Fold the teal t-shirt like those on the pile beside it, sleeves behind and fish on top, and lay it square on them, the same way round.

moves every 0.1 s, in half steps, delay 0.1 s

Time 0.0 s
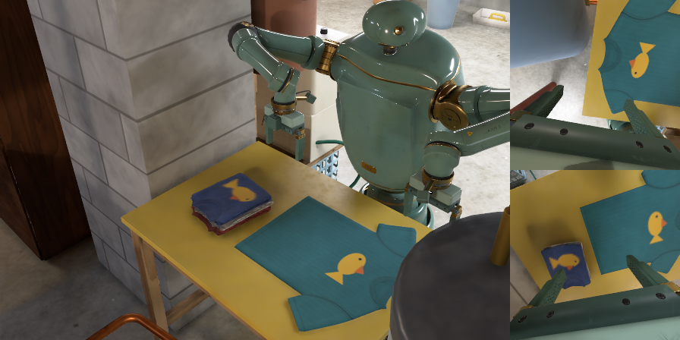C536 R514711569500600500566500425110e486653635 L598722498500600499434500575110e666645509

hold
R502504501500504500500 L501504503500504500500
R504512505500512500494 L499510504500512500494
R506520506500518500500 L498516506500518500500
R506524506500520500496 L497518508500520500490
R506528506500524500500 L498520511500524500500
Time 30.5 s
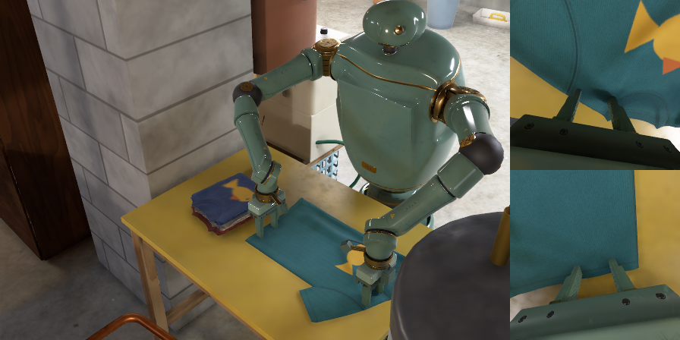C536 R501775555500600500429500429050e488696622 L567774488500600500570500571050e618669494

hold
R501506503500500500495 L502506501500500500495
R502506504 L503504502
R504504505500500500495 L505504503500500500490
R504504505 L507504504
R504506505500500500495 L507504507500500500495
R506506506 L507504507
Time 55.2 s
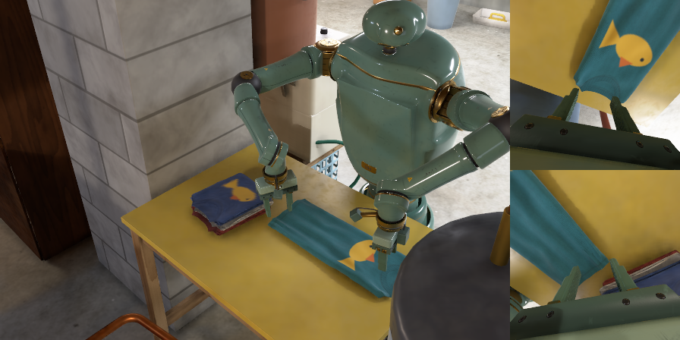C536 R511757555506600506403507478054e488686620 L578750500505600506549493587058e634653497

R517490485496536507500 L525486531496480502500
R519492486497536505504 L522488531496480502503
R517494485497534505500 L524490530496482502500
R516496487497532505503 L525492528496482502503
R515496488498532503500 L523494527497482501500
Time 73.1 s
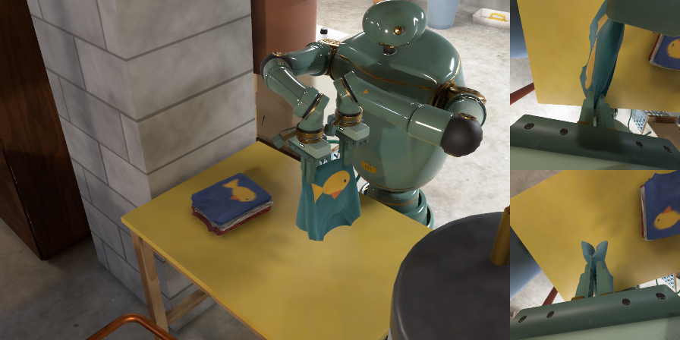C536 R528710530500600501441499581007e510663600 L554710549500600500441500581007e607659500

hold
hold
hold
hold
hold
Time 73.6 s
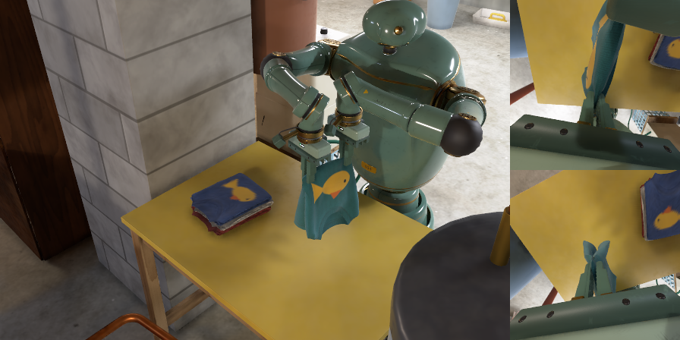C536 R528710530500600501441499581007e510663600 L554710549500600500441500581007e607659500

hold
hold
hold
hold
hold
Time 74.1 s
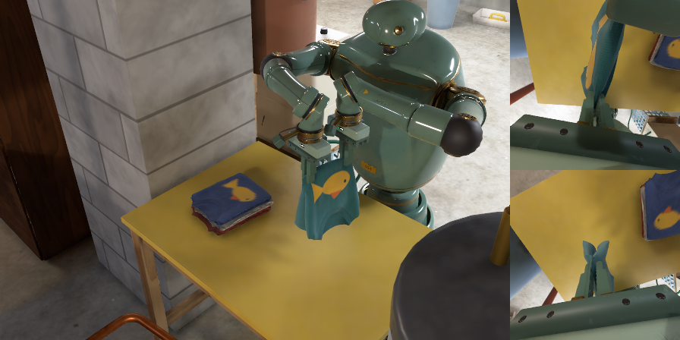C536 R528710530500600501441499581007e510663600 L554710549500600500441500581007e607659500

hold
hold
hold
hold
hold
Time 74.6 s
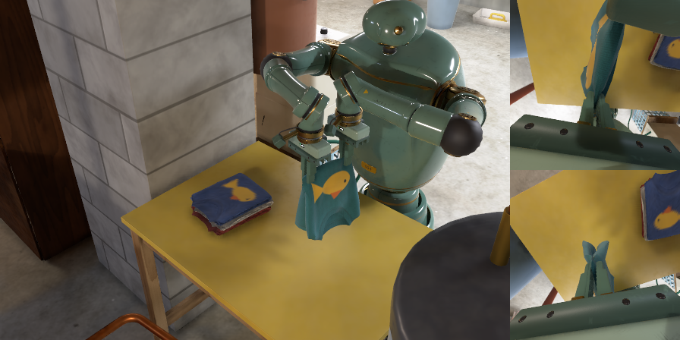C536 R528710530500600501441499581007e510663600 L554710549500600500441500581007e607659500

hold
hold
hold
hold
hold
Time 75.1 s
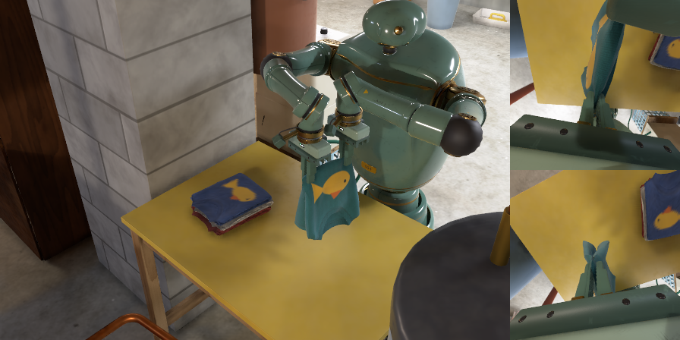C536 R528710530500600501441499581007e510663600 L554710549500600500441500581007e607659500

hold
hold
hold
B500500493
B500500479
